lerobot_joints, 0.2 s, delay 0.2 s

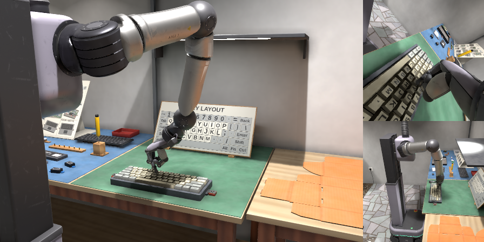R joints 113 28 7 111 -130 23 19, 356 -122 38, 0 1 -100, 0 100 1, 0, tips 18 37 68, 15 35 103, 5 37 63, -8 34 55. Torso joints 808. Base. Camera -497 -587 421, 89 39 -22, 40 -92 -1
{"j1.pos": 113.1, "j2.pos": 28.1, "j3.pos": 6.9, "j4.pos": 111.1, "j5.pos": -130.1, "j6.pos": 22.8, "j7.pos": 18.7, "grip.pos": 0, "thumb_x.pos": 17.9, "thumb_y.pos": 36.9, "thumb_z.pos": 67.5, "index_x.pos": 15.3, "index_y.pos": 35.5, "index_z.pos": 102.7, "middle_x.pos": 4.9, "middle_y.pos": 36.6, "middle_z.pos": 62.8, "ring_x.pos": -8.4, "ring_y.pos": 33.6, "ring_z.pos": 55.4, "t1.pos": 807.5, "forward.pos": 0.0, "left.pos": 0.0, "turn_left.pos": 0.0}

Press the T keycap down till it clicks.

{"j1.pos": 111.7, "j2.pos": 28.3, "j3.pos": 7.1, "j4.pos": 110.2, "j5.pos": -130.1, "j6.pos": 22.6, "j7.pos": 18.2, "grip.pos": 0, "thumb_x.pos": 18.5, "thumb_y.pos": 37.3, "thumb_z.pos": 68.4, "index_x.pos": 14.3, "index_y.pos": 41.0, "index_z.pos": 104.7, "middle_x.pos": 4.9, "middle_y.pos": 36.6, "middle_z.pos": 62.7, "ring_x.pos": -8.4, "ring_y.pos": 33.6, "ring_z.pos": 55.3, "t1.pos": 806.6, "forward.pos": 0.0, "left.pos": 0.1, "turn_left.pos": 0.0}
